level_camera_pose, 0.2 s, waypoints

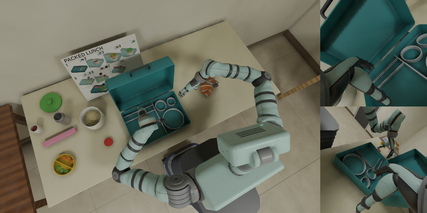R 207 893 390, 1 100 0, -89 0 -45, 81, tips 13 -10 103, 18 89 104, 3 90 105. L -49 921 251, 0 100 0, 45 0 -89, 81, tips 13 10 103, 18 -89 104, 3 -90 105. Base. Camera 1823, 5 95 32, 100 -5 0
R552723348501600500411500455081t500500500i500500500m500500500 L488730313500600500545500411081t500500500i500500500m500500500 B500500500

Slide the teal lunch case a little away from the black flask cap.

R552723348500600500411500455081 B507517495
